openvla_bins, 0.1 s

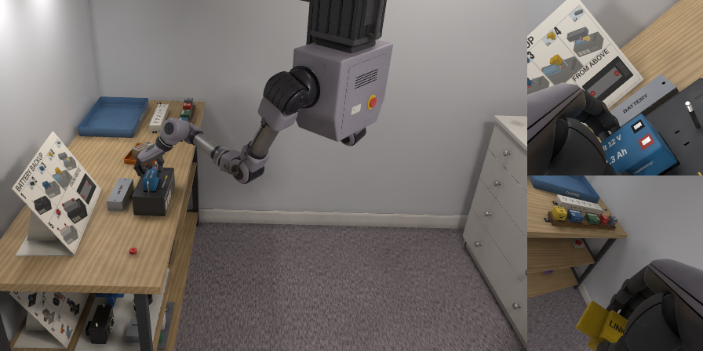R 112 -317 2212, -3 87 49, -55 -43 72, 28, tips 15 25 124, 22 68 126, 5 68 125, -12 43 56, -28 40 51. L -426 -6 1908, -4 87 49, 100 3 2, 39, tips 15 -19 124, 23 -73 125, 5 -73 125, -12 -43 55, -28 -40 50. Base. Camera 1099, 4 -87 -50

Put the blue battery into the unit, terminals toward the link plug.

128 128 128 128 128 128 34 128 128 128 128 128 128 128 128 128 128 128 128 128 128 128 128 133 130 128 128 128 63 128 128 128 128 128 128 128 128 128 128 128 128 128 128 128 128 128 128
